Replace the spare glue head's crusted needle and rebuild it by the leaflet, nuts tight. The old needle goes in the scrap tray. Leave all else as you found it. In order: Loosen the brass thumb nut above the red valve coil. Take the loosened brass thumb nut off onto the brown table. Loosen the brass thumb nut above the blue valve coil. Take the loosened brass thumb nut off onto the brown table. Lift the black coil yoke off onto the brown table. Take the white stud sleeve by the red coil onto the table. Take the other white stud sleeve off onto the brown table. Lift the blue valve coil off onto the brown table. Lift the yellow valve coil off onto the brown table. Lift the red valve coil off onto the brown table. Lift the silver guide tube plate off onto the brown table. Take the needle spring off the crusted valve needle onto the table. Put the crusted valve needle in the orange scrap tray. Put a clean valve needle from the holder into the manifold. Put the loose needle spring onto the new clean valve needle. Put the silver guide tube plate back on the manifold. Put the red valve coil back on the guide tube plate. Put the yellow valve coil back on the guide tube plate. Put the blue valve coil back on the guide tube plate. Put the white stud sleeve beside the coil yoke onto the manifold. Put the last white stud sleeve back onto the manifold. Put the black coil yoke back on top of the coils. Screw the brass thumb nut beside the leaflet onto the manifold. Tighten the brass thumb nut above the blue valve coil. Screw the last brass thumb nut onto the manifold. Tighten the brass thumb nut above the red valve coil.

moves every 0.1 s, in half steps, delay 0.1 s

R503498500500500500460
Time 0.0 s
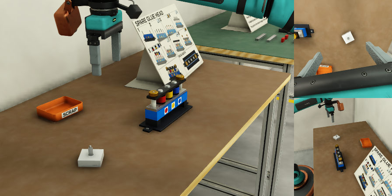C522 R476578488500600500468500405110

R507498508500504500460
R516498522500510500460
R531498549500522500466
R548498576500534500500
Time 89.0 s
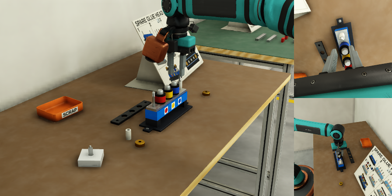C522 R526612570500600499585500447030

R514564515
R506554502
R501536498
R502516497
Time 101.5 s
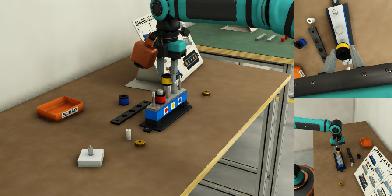C522 R516610555500600500585500447033

R409484428
R393500416
R388514413
R397546417
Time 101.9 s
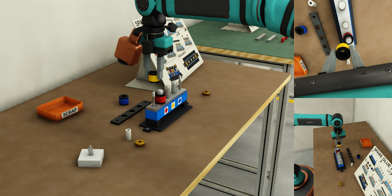C522 R501606544501600500585499447033

R413576429
R437608447
R458624466
R480628480
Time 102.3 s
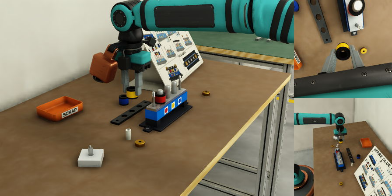C522 R487619533501600500585499447033

R493616490
R499588494
R501558498
R501530498
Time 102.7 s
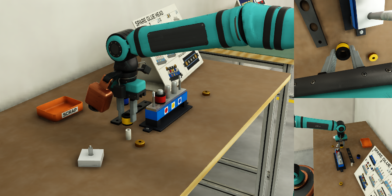C522 R485638531500600500585499447033

hold
hold
hold
R501498498500500500515
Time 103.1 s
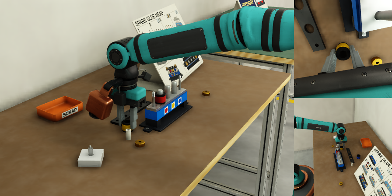C522 R485640531500600500585500447033

hold
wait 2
R501494498
R501480498
R501460498
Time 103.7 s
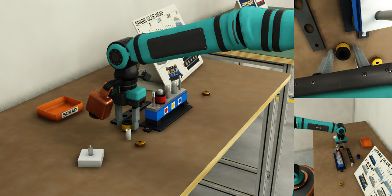C522 R485640531500600500585500447048

R503426500
R506398502
R517378508
R531376516
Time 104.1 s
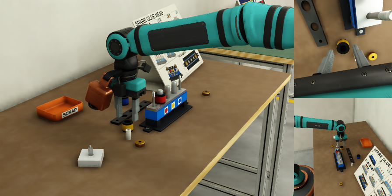C522 R485628532500600500585500447048

R554390528
R574412541
R596448553
R605482557
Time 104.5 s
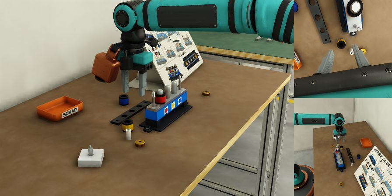C522 R494611537500600499585500447048

R597520551
R579548542
R549564527
R526568512
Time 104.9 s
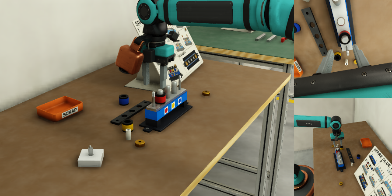C522 R509614545500600499585500447048

R510552503
R502532497
R501512498
hold
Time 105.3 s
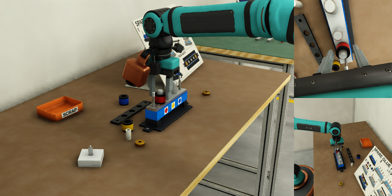C522 R511623546500600499585499447048

R501500498
R501498498502500501460
R501498498502500501460
R501498498500500500460
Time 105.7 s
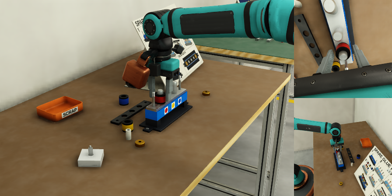C522 R511623546500600500585500447034

R502498497500500500490
R501498498500500500490
R501498498500500500490
hold
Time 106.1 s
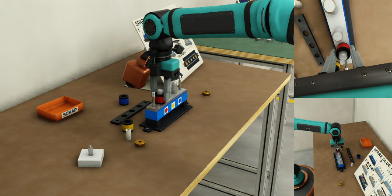C522 R511623546500600500585500447033

hold
hold
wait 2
R502476497
R502452497
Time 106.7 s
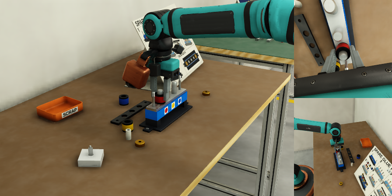C522 R511623546500600500585500447033

R501418498
R499402494
R491414473
R479442441
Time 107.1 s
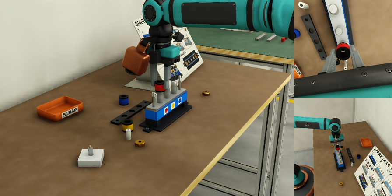C522 R511609545500600500585500447033

R466476406
R458506383
R458540380
R464574392
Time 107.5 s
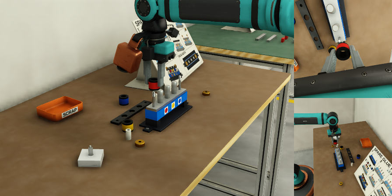C522 R504608529501600500585500447033

R472606418
R481626445
R491628468
R498618486
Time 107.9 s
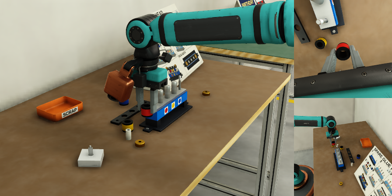C522 R500627518501600500585499447033

R500588493
R501558498
R501528498
hold
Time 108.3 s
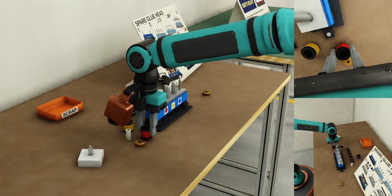C522 R500639517500600500585500447033

R501502498
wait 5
R502500501
hold
hold
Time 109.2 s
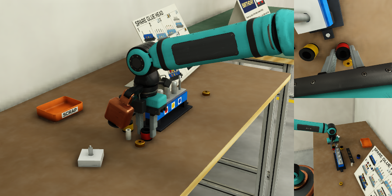C522 R500640517500600500585500447033

R501500498500500500515
hold
hold
hold
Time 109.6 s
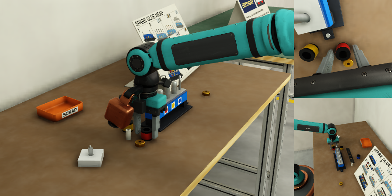C522 R500641517500600500585500447048

R503486500
R503468500
R503434502
R505400506
R510378520
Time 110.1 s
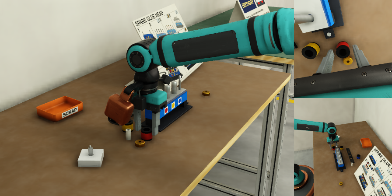C522 R500635518500600500585500447048

R518372539
R530388566500500500504
R543414593
R553444613
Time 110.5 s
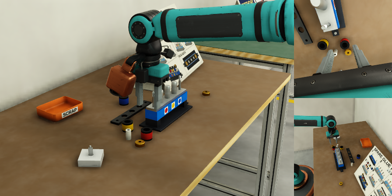C522 R502617523500600500585500447051

R558472625
R559494628
R558512625
R547532601
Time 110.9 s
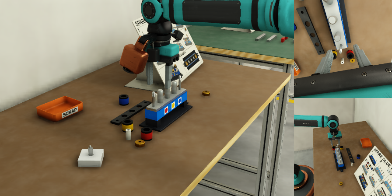C522 R512610545499600499585500447052

R533554565
R517572531
R508580509
R503572500
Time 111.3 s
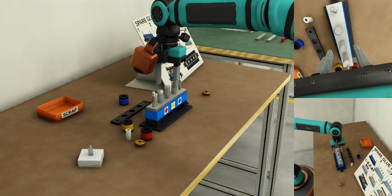C522 R517619556500600499585500447052

R501552498
R501528498
hold
hold
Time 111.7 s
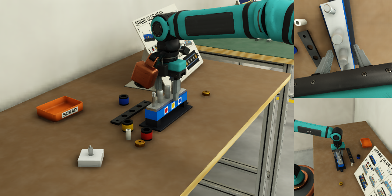C522 R517628556500600500585500447052

hold
R500498497500500500460
R500498497500500500460
R501498498500500500460
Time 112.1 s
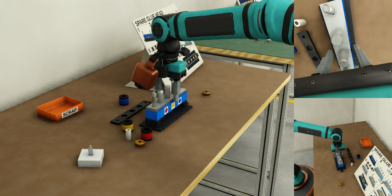C522 R517628556500600500585500447038

R501496498500500500490
R501496498500500500490
R501496498500500500490
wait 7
R501494496
hold
hold
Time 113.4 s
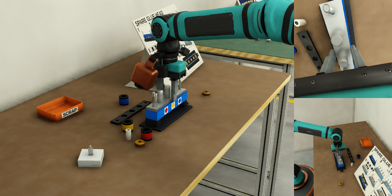C522 R517628556500600499585500447038

R502478497
R502456497
R502420497
R502398497
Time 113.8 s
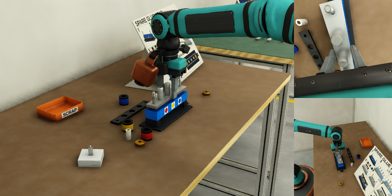C522 R517623556500600500585500447038

R504396495
R510412490500500500500
R537442475
R565468457
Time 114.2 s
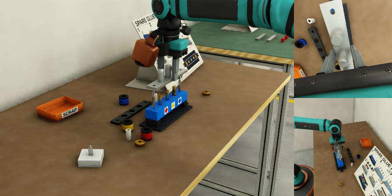C522 R518609555500600500585500447038

R588500444
R593530440
R577570451
R555598464
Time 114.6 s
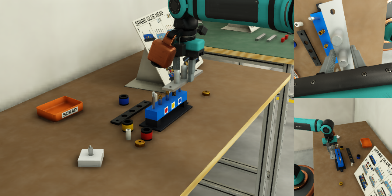C522 R533611546500600500585500447038

R533620477
R520626487
R512616491
R506600495
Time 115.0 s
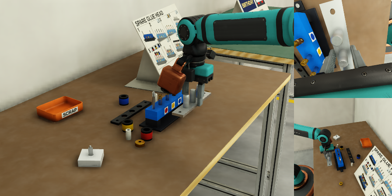C522 R537632543500600500585499447038

R502572497
R501546498
R501522498
hold
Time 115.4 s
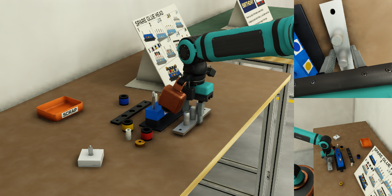C522 R537642543500600500585500447038

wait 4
R501498498
hold
R503498500
hold
hold
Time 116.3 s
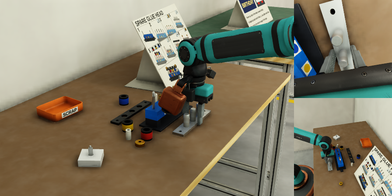C522 R537643543500600500585500447038

R501498498500500500514
hold
hold
hold
